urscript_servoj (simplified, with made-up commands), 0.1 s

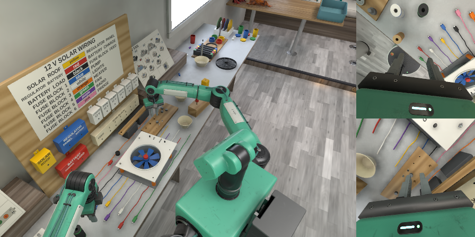R joints 94 35 -92 70 93 -91 -120, 728 -265 154, 1 0 -100, 41 91 0, 21. L joints 119 73 -97 129 109 -101 -74, 409 333 254, 0 1 -100, 76 -65 -1, 56. Torso joints 587. Base. Camera -97 416 1160, 48 -52 -70, -73 -68 1
right: servoj([1.6481, 0.6072, -1.6055, 1.2213, 1.6220, -1.5917, -2.1021])
right: rq_move(207)
left: servoj([2.0685, 1.2703, -1.6940, 2.2451, 1.9044, -1.7569, -1.2832])
left: rq_move(124)
set_torso([0.587])
set_base([0.000, 0.000, 0.0000])

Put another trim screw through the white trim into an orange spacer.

right: servoj([1.6038, 0.6364, -1.6374, 1.1692, 1.6129, -1.5372, -2.1851])
left: servoj([2.0659, 1.2703, -1.6960, 2.2451, 1.9013, -1.7545, -1.2841])
set_torso([0.588])
set_base([0.000, 0.000, -0.0002])
